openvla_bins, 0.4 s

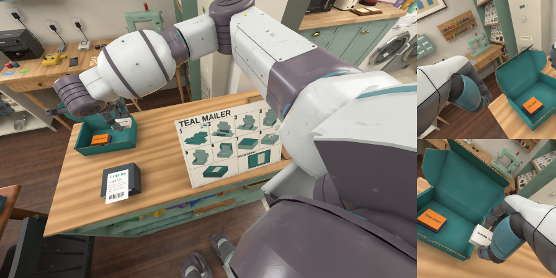R -368 -73 638, 1 57 82, -19 -81 56, 39, tips 21 26 153, 30 85 154, 6 86 154. L -674 -95 505, 18 41 90, -4 91 -40, 0, tips 15 -53 152, 26 -62 154, 9 -56 78. Base. Head -36 56. Camera 647, 0 -56 -83

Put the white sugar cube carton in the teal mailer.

80 144 171 128 128 128 53 128 128 128 128 128 128 128 128 128 128 128 128 128 128 128 0 128 128 128 128 128 128 128 128 128 128 128 128 128 128
